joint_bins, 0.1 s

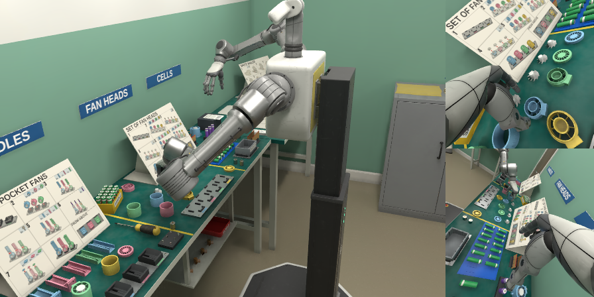R joints 85 88 -111 75 -25 66 81, 578 -478 314, -2 0 -100, 23 97 -1, 104, tips 9 -10 133, 25 112 135, 6 113 135, -11 113 131. L joints 35 49 -69 117 20 -56 52, 549 126 60, 0 0 -100, -85 52 0, 41, tips 12 -11 134, 16 -90 135, 6 -47 81, -11 -44 71. Torso joints 820. Base. Camera -268 1404 863, 37 -84 -40, -92 -39 -4

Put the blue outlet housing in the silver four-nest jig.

127 136 126 140 126 104 151 255 128 128 128 128 128 128 128 128 128 128 128 128 128 128 128 128 128 128 128 102 128 128 128 128 128 128 128 128 128 128 128 128 128 128 128 128
